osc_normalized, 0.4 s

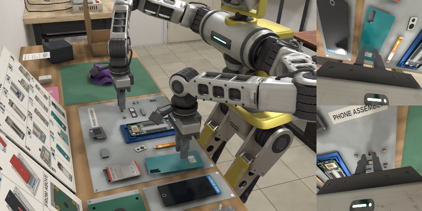R 427 -108 32, 0 0 -100, -8 -100 0, 18. L 359 233 49, 0 0 -100, -9 -100 0, 23. Base. Camera 694 853 596, -34 -80 -50, -92 39 0

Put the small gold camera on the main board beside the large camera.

[0.002, -0.001, -0.064, -0.001, 0.001, 0.010, 0.67, 0.000, 0.000, 0.000, 0.000, 0.000, 0.000, 0.58, 0.000, 0.000, 0.000]
